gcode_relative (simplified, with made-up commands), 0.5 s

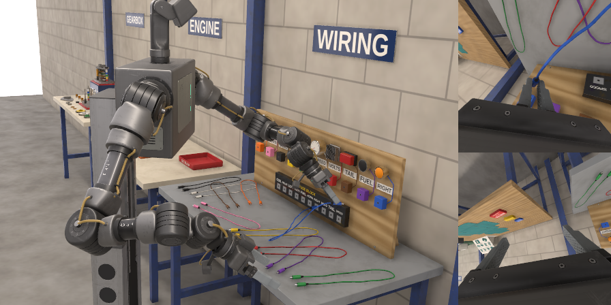R 448 -474 233, 80 22 -57, -27 96 0, 110. L 657 142 205, 65 -18 -73, -10 94 -32, 12. Base. Camera 479 -1631 865, -12 96 -27, 99 13 3

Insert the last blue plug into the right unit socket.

T2 G91 G1 X57.1 Y-19.6 Z3.7 A-2.1 B-0.3 C20.1 S0.0
